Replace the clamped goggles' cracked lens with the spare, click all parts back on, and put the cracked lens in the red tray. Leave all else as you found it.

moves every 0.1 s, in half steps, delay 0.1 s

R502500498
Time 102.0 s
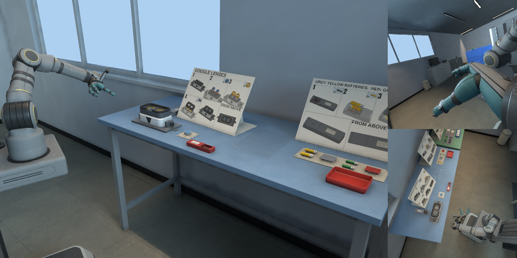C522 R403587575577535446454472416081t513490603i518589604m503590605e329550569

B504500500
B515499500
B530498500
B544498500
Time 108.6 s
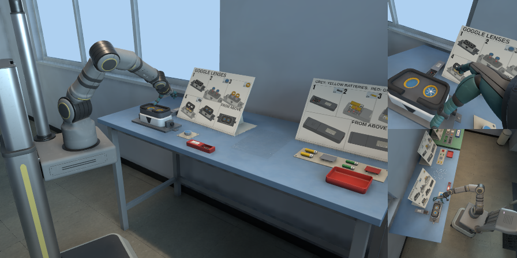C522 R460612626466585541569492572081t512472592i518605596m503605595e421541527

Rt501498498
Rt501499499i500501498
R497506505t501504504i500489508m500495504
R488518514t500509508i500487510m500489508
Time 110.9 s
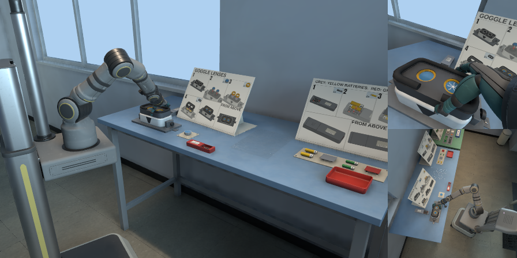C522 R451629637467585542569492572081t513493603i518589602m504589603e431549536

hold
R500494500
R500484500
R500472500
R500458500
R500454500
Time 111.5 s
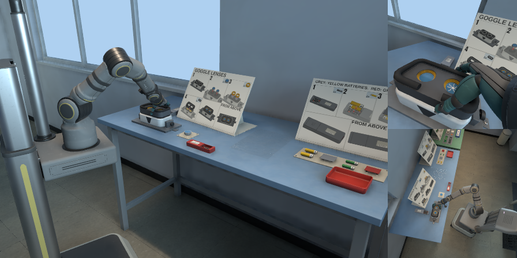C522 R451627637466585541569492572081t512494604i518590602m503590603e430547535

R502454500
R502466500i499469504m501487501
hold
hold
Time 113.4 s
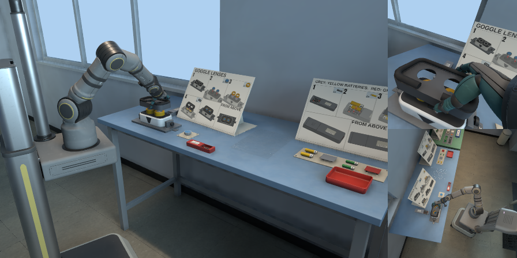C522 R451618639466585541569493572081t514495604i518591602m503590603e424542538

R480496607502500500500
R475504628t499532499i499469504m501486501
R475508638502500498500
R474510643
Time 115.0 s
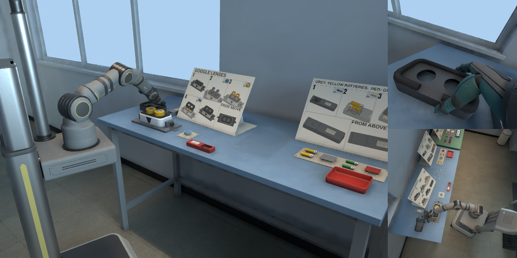C522 R440644697467585542568491572081t512492603i518592602m504591603e418570592

Rt500501501i500501499m500503499
Rt500502500i500501499m500502498
R502500500t500499499i500505496m500506496
Rt500491495i500509494m500509494
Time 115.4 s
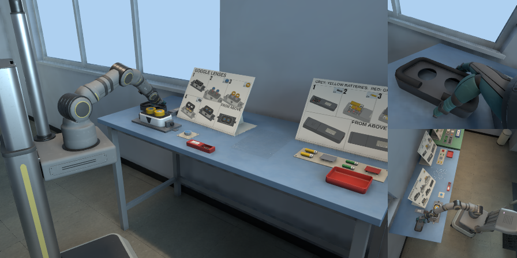C522 R440644697467585542569491572081t512490603i519596599m504595601e418570592

Ri499509495m500507497
Rt501494497i499504498m500502500
Ri499499501m500498502
Ri500496503m500496503
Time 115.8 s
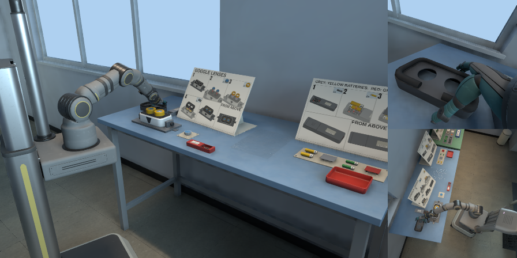C522 R440645697467585542569491572081t513481599i518604595m504601598e419570592

Ri500496503
Ri500496503
Ri500496503
Rt501500500
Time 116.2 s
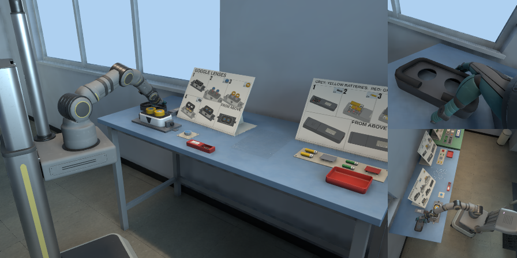C522 R440645697467585542569491572081t513481599i518600598m504598600e419570592

Rt501500500
Rt499500500
Rt499500500
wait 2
R500474498
R499450494500502500500
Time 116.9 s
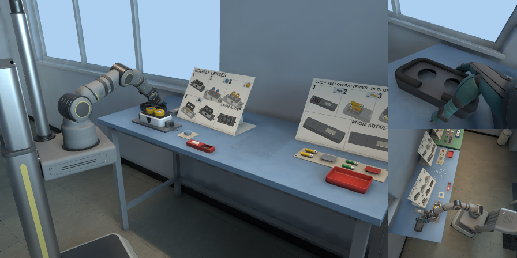C522 R440644697467585542569491572081t513481599i518597599m504598600e418570591

R495424468500508500500
R491418437498516500500
R487430399498526502500
R486450374496532503500
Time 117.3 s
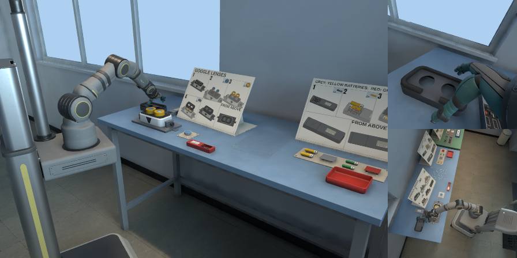C522 R439632689470585544574491567081t513481599i518597600m504598600e414555586

R490468360495536505500
R500476356495538505500
R513480354495540505500
R526480356495542505500
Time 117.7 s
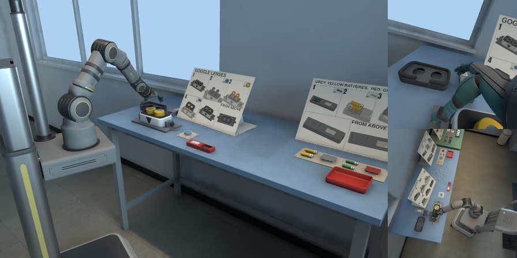C522 R437627670477585547585494553081t513481599i518597600m504598600e408542576

R539480359493540505500
R550480364493540505500
R558482368493538505500
R560482378495536505500
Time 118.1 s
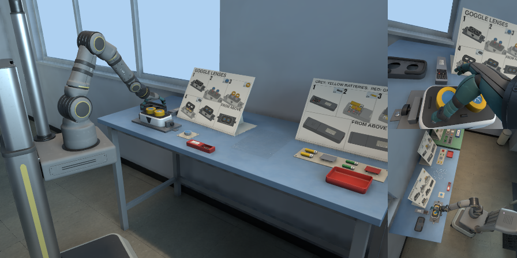C522 R444624647486586549595497532081t513481599i518597600m504598600e399533565

R553486397497530505500
R544490423496524503500
R528496452
R516498477
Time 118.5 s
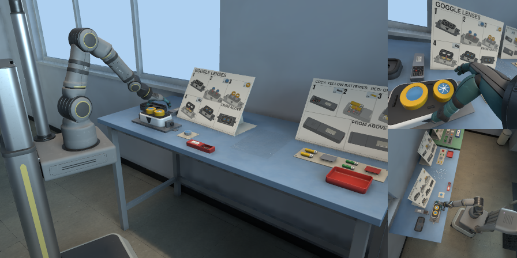C522 R452622631492586550599500516081t513481599i518597600m504598600e394529558

hold
hold
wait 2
Rm500499501
Rt500502501i498498501m500485502
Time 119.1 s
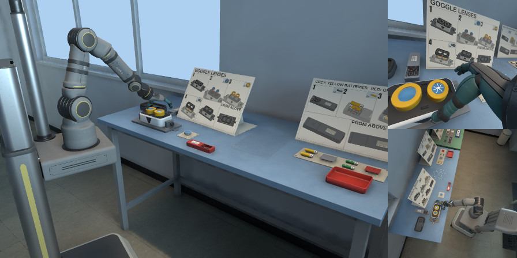C522 R453622630493587549599500515081t513481599i518597600m504598600e393529557

Rt500504503i497495503m500456492
Rt500507504i496493504m501446474
Rt500507503i497493503m501457463
Rt500505502m502480470
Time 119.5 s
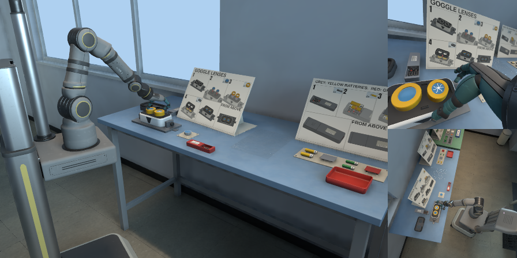C522 R453622630493587549599500515078t513485601i515594602m503557593e393529557

hold
Rm500498494
hold
hold
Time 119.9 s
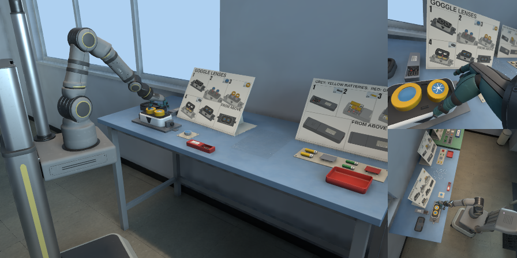C522 R453622630493587549599500515061t513489603i513589604m505537564e393529557

hold
R498510511t500505501i499489501
R496520523t500510501i499489502
R495528529t500508501i500491501
R497528529t500506500i500495500
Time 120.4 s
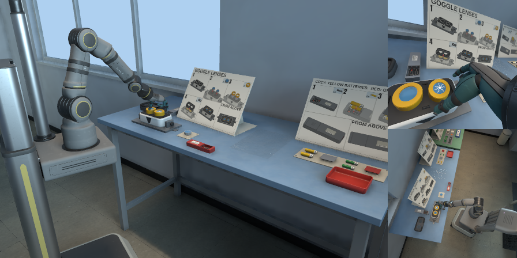C522 R453623631493587549599500515052t513494604i512580605m505536563e394529558

R496528523t500505500i500497500
R497526519i500496500
R500518510t501513500i501488500m500500498
Rt500501500i500501500m501500500
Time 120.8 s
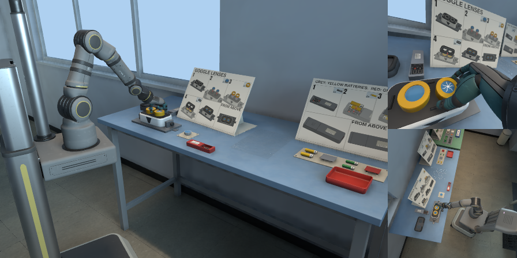C522 R452628636493587549599500515041t513502604i513574605m505536563e398532564

Ri500503500
Rt499500500i500499500m500500501
R500500500t500508500i500499500
Rt500511500i500499500
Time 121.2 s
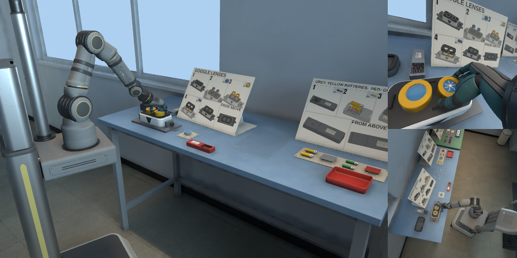C522 R452629636493587549599500515039t513504605i513574605m506536562e398532564

Rt500511500i500501500
Rt500502500i500493500
Rt501512498i501481499m500500498
Rt502523495i503470495m500500497
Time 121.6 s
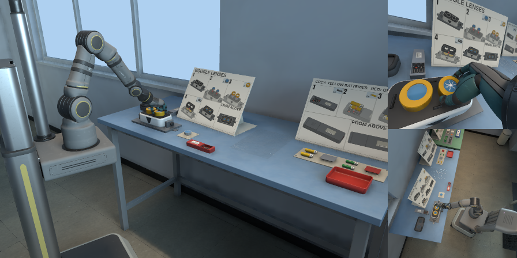C522 R452629636493587549599500515031t513511605i513573605m505536562e398532564

Rt502528493i503469494
Rt502530492i503468492m500500497
Rm500500497
hold
Rm500500497
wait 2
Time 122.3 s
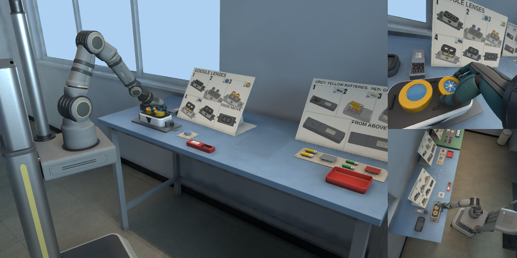C522 R452629636493587549599500514029t513512605i513571605m505537556e398532564

R502488498m500500498
R502478498
R502464498
R500458498m500501499
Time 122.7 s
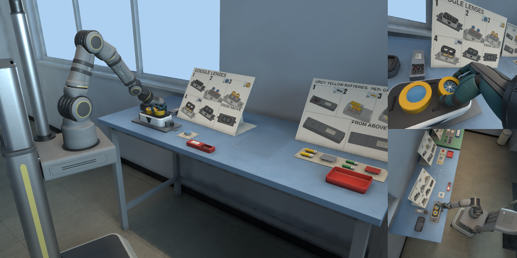C522 R452626636493587549599500514029t513512605i513570605m505537554e396531563

R500466500
hold
hold
hold
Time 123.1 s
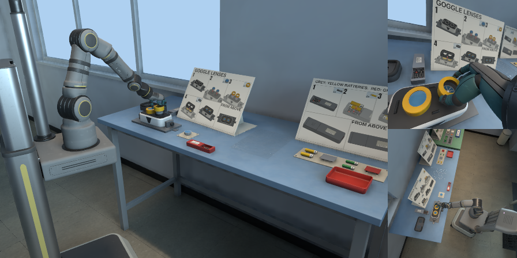C522 R452622636493587549599500514030t513512605i513570605m505538553e393530562

hold
R498482500
R492464503
R467456520500494500500
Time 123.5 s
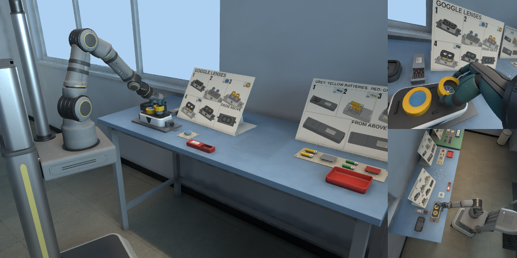C522 R452620636493587549599500515030t513512605i513570605m505538553e391530561

R435468538500488500500
R406492555500482500500
R391514561500480500500
R384530567500480502500
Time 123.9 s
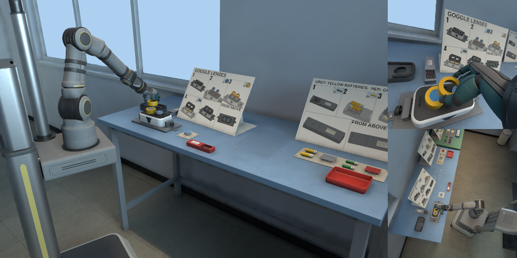C522 R439617644489587548597500522030t513512605i513570605m505538553e387529560

R384536567500478502500
R382538567500478502500
R384540567500478500500e491518544
R383544565500478500500e491522552
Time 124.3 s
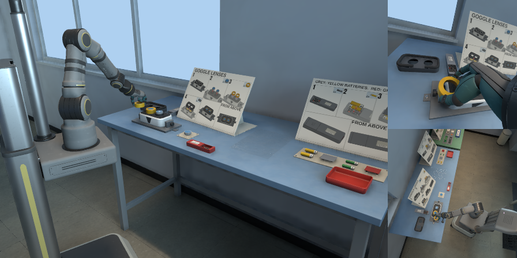C522 R419624655483587546594500534030t513512605i513570605m505538553e385531567

R387550564500478500500
R402564555500482502500
R422582544502486502500
R450586529
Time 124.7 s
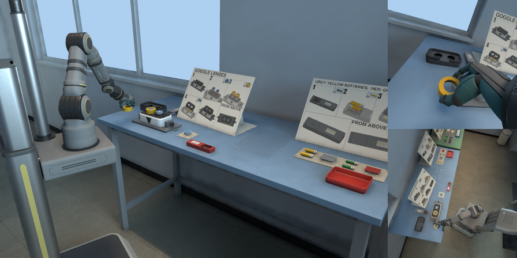C522 R402634664478587544590500544030t513512605i513570605m505538553e383536577

R474576515502494502500t501529493i503470494m500500499
R491550506t500514498i501485499
R498526500t501500500i499500500m500500501
R502508498500500500500t501499500i500501500m500500501
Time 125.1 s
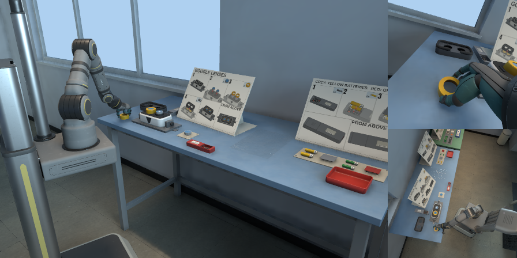C522 R398644667477587544589500546031t512511605i513571605m505538553e385542585

R502502498t501499500i500501500
Rt500499500i500501500
Rt500497500i500502500
Rt500489500i500508500m500499503
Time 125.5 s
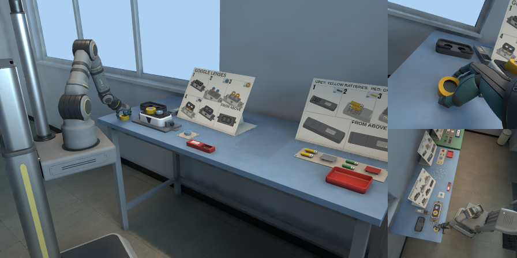C522 R398645666477587544589500546034t513509605i513573605m505538554e385542585

Rt500492500i500507500m500500505
Rt500495500i500503500m500500505
Ri500498500m500500505
Rt500501500i500497500m500499504
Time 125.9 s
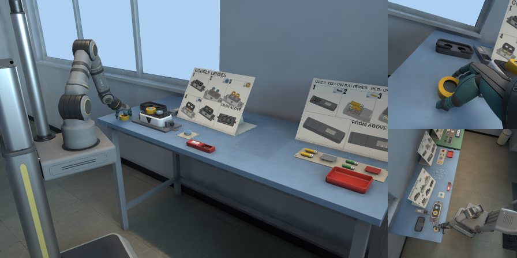C522 R398645666477587544589500546045t513501605i513580605m505537558e385542585

hold
hold
Rm500500501
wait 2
R502474500
R504446497t500501500i500498500
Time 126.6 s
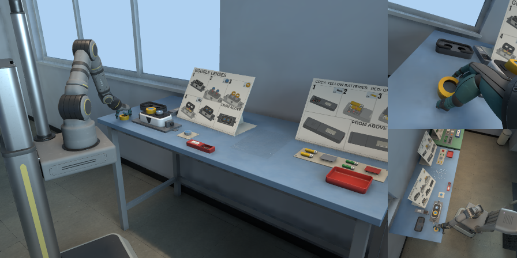C522 R398645666477587544589500546043t513501605i513577605m505536562e385542585

R513410492500502500500t500504500i500496500
R525392481500504500500i500496500
R553398465500510500500i500496500
R580418448500514500500t500503500i500496500
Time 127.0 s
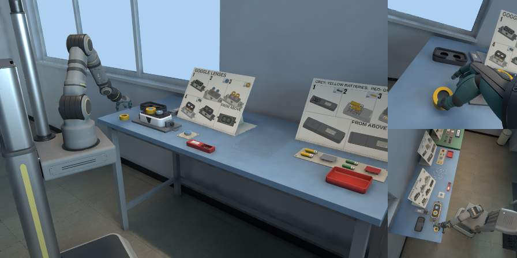C522 R402628664478587545590500544037t513505605i513573605m505536562e382534574

R604448431500518500500t500503500
R615470423500520502500t500503500
R620484420500520502500t500501500i500498500
R622490420500522500500t500510499i501488499m500500498
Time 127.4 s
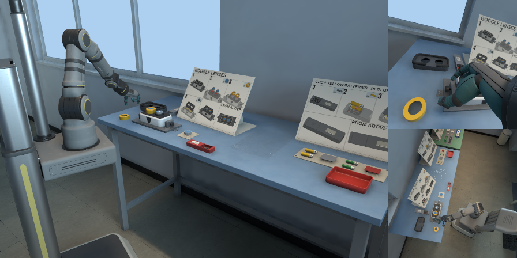C522 R419621653483586547594500534033t513508605i513570605m505536562e385530564

R622492418500522500500t500501500i500498500m500501500
R622494418502522500500i500503500
R620496420502522500500m500500501
R615500425500520500500
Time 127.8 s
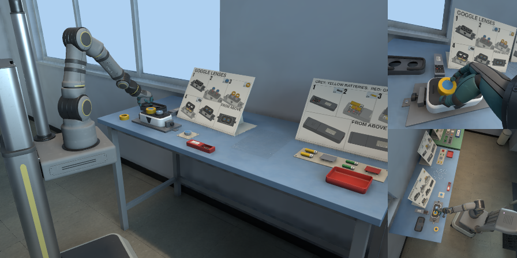C522 R439620640489586550597500523031t513510605i513569605m505537562e389529559

R595508437500516500500i500501500
R569516454500512500500
R540514473
hold
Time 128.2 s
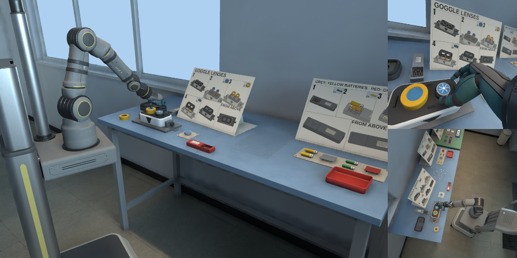C522 R452621631492586550599500515032t513509605i513570605m505537562e393529558

hold
hold
hold
R498512514t500502500i500498500
R497522527t500504500i500496500
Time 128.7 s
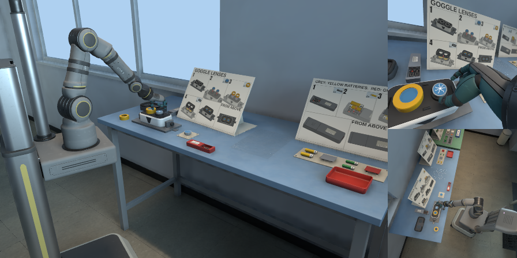C522 R453622631493586550599500514031t513509605i513569605m505537562e394529558

R496532533t500502500i500498500
R497532527t500505500i500495500
R498524514t500500499i500501500
Rt500499500i500501500
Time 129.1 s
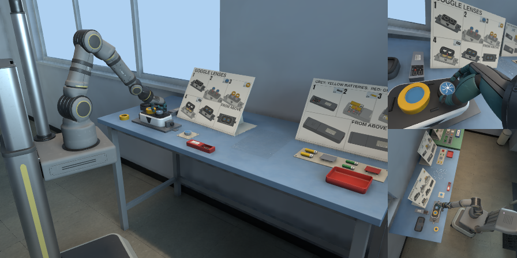C522 R452627636493586550599500514025t513513605i513565605m505537562e397532563

Rt500498500
Rt500503500i500497500
Rt500509500i500491500
Rt500503500i500497500
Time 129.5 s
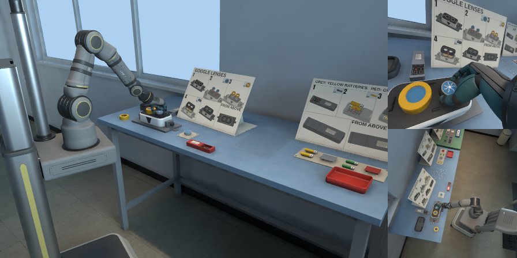C522 R452628636493586550599500514023t513514604i513564606m505537562e397532564

Rt500508499i500492499m500500499
Rt501512497i501488497m500500497
Rt501516496i502484496
Rt501514497m500500497
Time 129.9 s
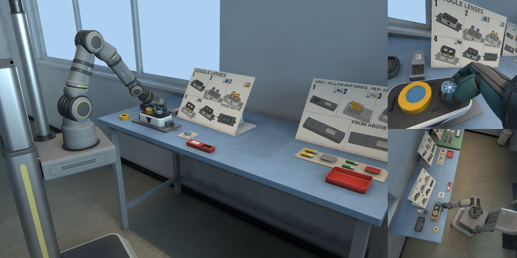C522 R452628636493586550599500514018t513518604i513561605m505537560e397532564

Rt501516497i502484496m500500497
hold
Rm500500497
hold
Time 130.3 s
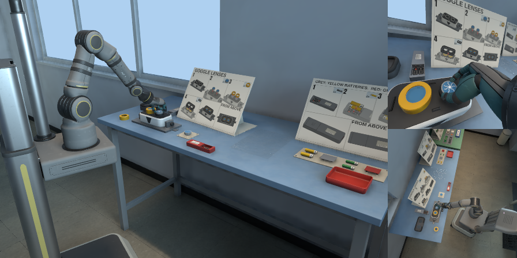C522 R452628636493586550599500514018t513518604i513561605m505537557e397532564

hold
R508484497500502500500m500500498
R516470489500506500500
R543470468500514500500
R570484447500522500500m500501498
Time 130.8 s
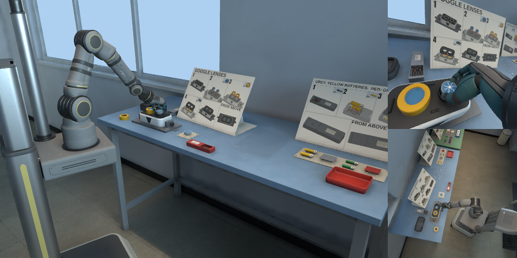C522 R454625635494586550599500513018t513518604i513561605m505537554e395531563

R595502429500528500500
R606514419500532500500
R611520416500532500500
R611524414500534500500
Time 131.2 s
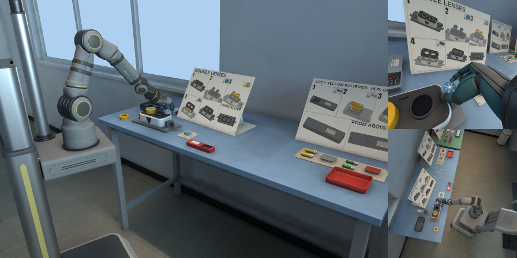C522 R469625624501586551600500497019t513518604i513561605m505538552e400532562

R611524416500534500500
R611524416500534500500
R611524416500534500500
R611524416500534500500
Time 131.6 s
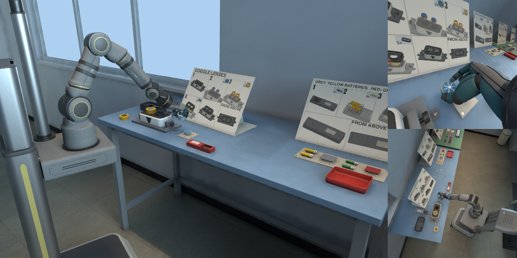C522 R487629610511586550598500478019t513518604i513561605m505538552e409536563

R609526416500534500500
R608530419500534498500
R597544426500530498500
R583558437500526498500
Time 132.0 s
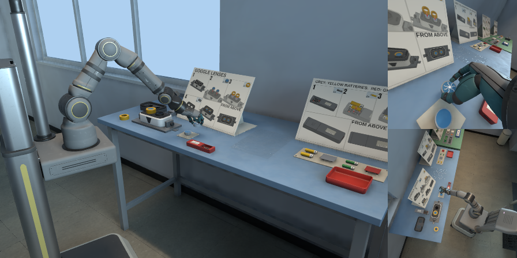C522 R504633598519586547593501462019t513518604i513561605m505538552e415541566

R554564458
R528558477500510500500t501512497i501488497
R511538492t500504499i500496499
R502520498t500499500i500501500
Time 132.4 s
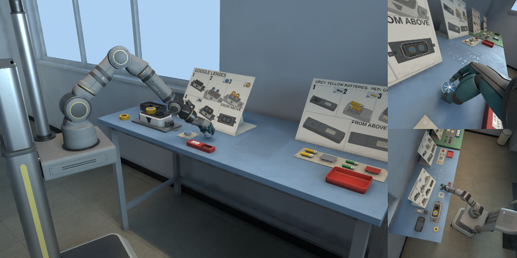C522 R515644590524586545587501451019t513518604i513561605m505538552e425550567

Rt500499500i500501500
Rt500498500i500502500
Rt500498500i500502500
Rt500493500i500506500m500500502
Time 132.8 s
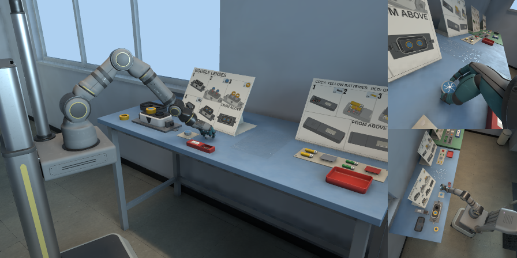C522 R515645590525586545587500451022t513516604i513564605m505538552e426550567

Rt500494500m500499505
Ri500503500m500498506
Rm500499506
Rm500500505
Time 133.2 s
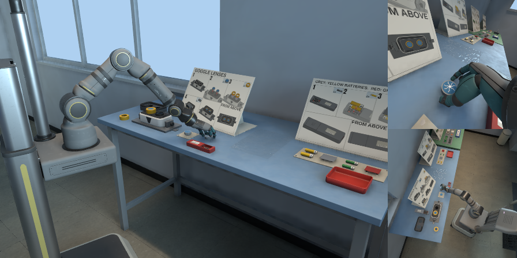C522 R515645590525586544587500451030t512510604i513569605m505536558e426550567

hold
hold
R498474500m500500501
R490450502500498500500t500498500i500502500
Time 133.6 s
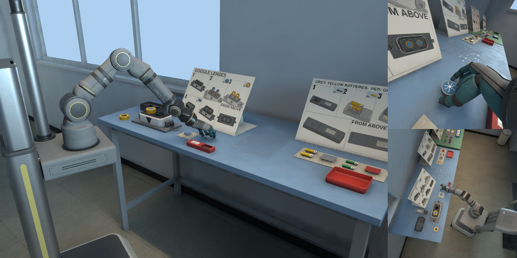C522 R515645590525586544587500451030t512510604i513569605m505536562e425550567

R455436508
R417444512498496500500
R386464520498494500500
R374484522
